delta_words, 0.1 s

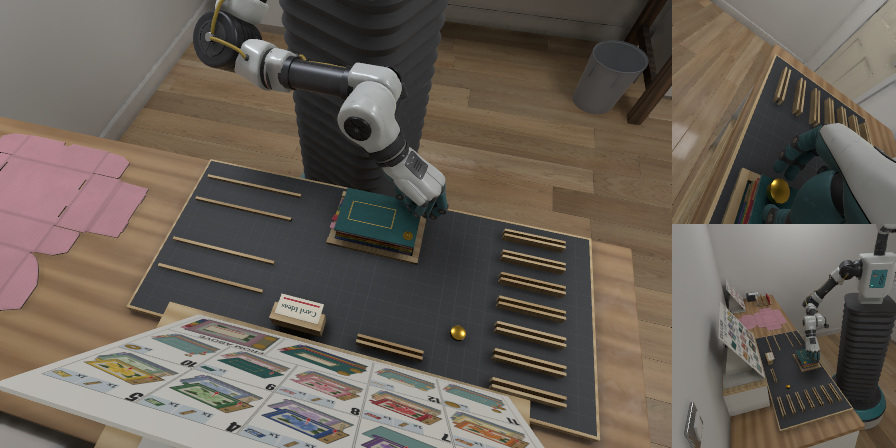R 133 651 450, -1 100 0, 90 1 -44, 32, tips 15 23 124, 24 70 125, 6 71 125, -10 40 65, -21 39 58. Base. Camera 725, -2 85 53, 100 3 0

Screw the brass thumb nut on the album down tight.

R away 1 ccw 24 tipright 1t500500500i500500500m500501500r500500501l500500501 B500500500
